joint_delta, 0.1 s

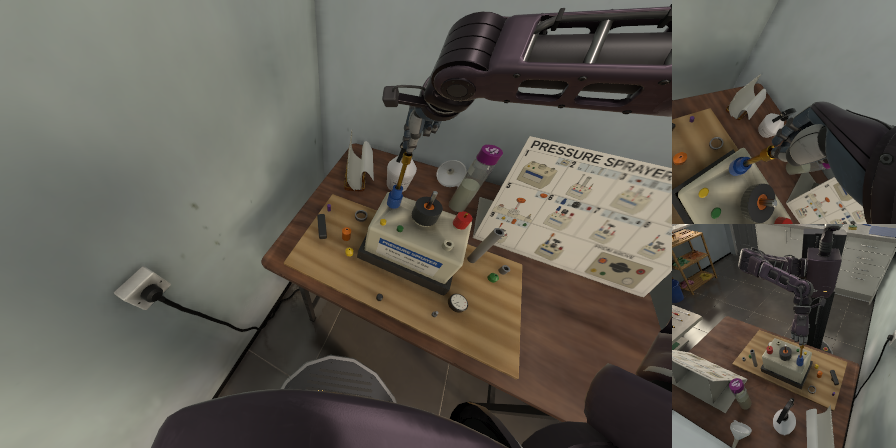R joints 123 36 -112 108 78 -68 75, 533 -88 329, 0 0 -100, 100 0 0, 0, tips 13 33 105, 20 46 106, 5 44 106, -9 33 55, -18 33 50. Torso joints 639. Base. Camera 124 7 601, 59 8 -80, 12 -99 0

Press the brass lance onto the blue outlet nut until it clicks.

R497501498503495502504500t500504499i500498500m500497498r500501499l501500500
